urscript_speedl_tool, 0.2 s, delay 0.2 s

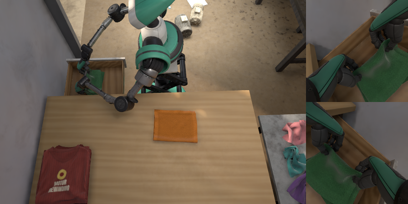R -499 1445 872, 25 96 -10, -94 22 -27, 6, tips 17 39 123, 21 60 125, 4 61 125, -12 59 121, -28 57 109. L -493 1449 742, 25 96 12, 95 -23 -19, 7, tips 17 -39 123, 20 -61 125, 4 -61 125, -13 -56 121, -28 -58 109. Base. Camera 2176, 0 92 40, 100 0 0

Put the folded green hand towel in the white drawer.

speedl(in_tool([-0.016, 0.055, 0.019, 0.06, 0.02, 0.00]), a=5) # right
rq_move(255) # right
set_thumb([0.000, 0.000, 0.000]) # right
set_index([0.000, 0.000, 0.000]) # right
set_middle([0.000, 0.000, 0.000]) # right
set_ring([0.000, 0.000, 0.000]) # right
set_little([0.000, 0.000, 0.000]) # right
speedl(in_tool([-0.015, -0.057, 0.022, 0.00, 0.00, 0.00]), a=5) # left
rq_move(254) # left
set_thumb([0.000, 0.000, 0.000]) # left
set_index([0.000, 0.000, 0.000]) # left
set_middle([0.000, 0.000, 0.000]) # left
set_ring([0.000, 0.000, 0.000]) # left
set_little([0.000, 0.000, 0.000]) # left
set_base([0.000, 0.000, 0.00])
